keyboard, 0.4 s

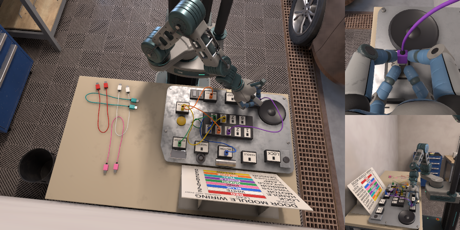R 394 1006 484, 66 74 -8, -59 46 -67, 22, tips 0 -24 156, 24 0 156, 0 17 154, -17 0 154. Base. Camera 1074, 1 93 38, 100 -1 0

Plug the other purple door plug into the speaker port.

> a3 w1 i1 j7 x18 thumb 0 4 -2 index -7 0 -3 middle 0 -5 -3 ring 5 0 -3
